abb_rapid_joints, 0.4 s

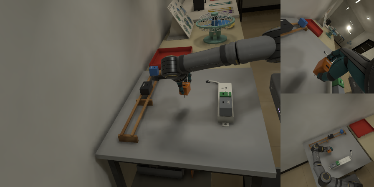R joints -58 69 -67 74 13 82 103, 510 36 910, -4 -20 -98, -19 -96 20, 42, tips 13 11 105, 18 65 105, 3 66 105. Torso joints 531. Base. Camera 370 843 1399, 34 -79 -51, -94 -28 -18
MoveAbsJ [-57.7,68.9,-67.3,74.2,13.5,82.3,102.8], vmax, fine, tool0;
g_MoveTo 42.2;
Set_thumb [12.9,10.6,104.5];
Set_index [17.6,65.3,104.9];
Set_middle [2.9,65.5,105.0];
Set_torso [531.2];
Set_base [0.0,0.0,0.0];

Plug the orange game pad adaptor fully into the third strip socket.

MoveAbsJ [-47.3,70.5,-68.3,74.3,21.0,103.5,121.2], vmax, fine, tool0;
g_MoveTo 27.3;
Set_thumb [13.7,29.4,101.5];
Set_index [17.4,54.8,103.2];
Set_middle [3.1,58.1,103.3];
